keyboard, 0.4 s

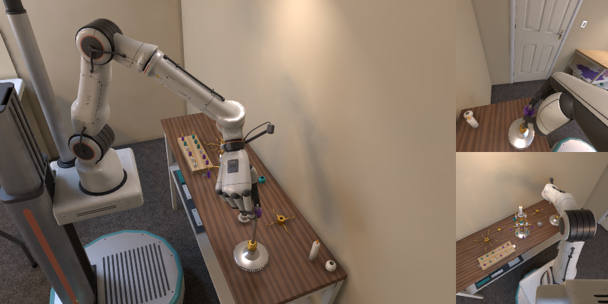R 107 706 642, 38 92 -8, -24 2 -97, 14, tips 21 43 176, 21 92 178, 9 64 89, -15 61 79, -31 59 72. Base. Camera 945, 2 60 80, 100 -3 0

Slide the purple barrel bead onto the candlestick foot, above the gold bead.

> f68 x14
